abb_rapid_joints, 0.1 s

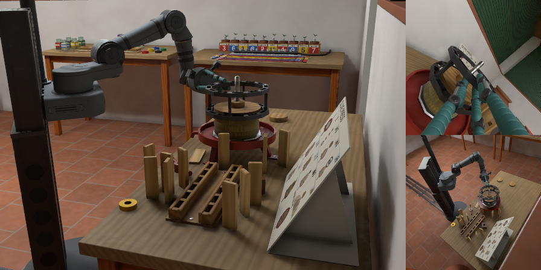R joints -30 20 61 111 130 -115 120, 566 -158 230, 13 -99 6, -1 6 100, 23. Torso joints 694. Base. Camera 12 -1556 556, 30 90 -32, 95 -33 -2
MoveAbsJ [-30.0,20.2,61.5,110.8,129.7,-114.8,120.3], vmax, fine, tool0;
g_MoveTo 23.1;
Set_torso [694.5];
Set_base [0.0,0.0,0.0];

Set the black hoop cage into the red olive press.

MoveAbsJ [-30.3,20.6,68.9,106.6,130.7,-116.9,124.5], vmax, fine, tool0;
g_MoveTo 8.9;
Set_base [-0.1,0.1,0.0];
